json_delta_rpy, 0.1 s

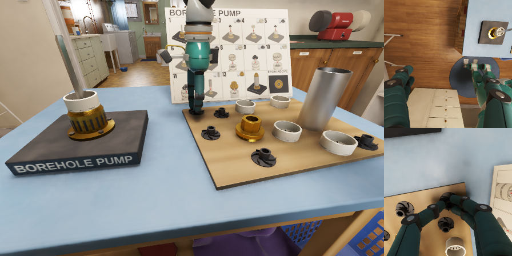R 584 -77 38, -1 1 -100, 100 -3 -1, 9, tips 0 -14 145, 12 12 147, -12 13 146. L 342 508 492, 0 0 -100, 0 -100 0, 126, tips 0 75 145, 12 -74 147, -12 -74 147. Base. Head -8 31. Camera 189 -12 207, 85 -11 -52, -13 -99 0

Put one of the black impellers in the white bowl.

{"right": {"position": {"x": -5.1, "y": 11.2, "z": 17.2}, "rotation": {"roll": 0.0, "pitch": 0.0, "yaw": 0.3}, "grip": 0.00}}
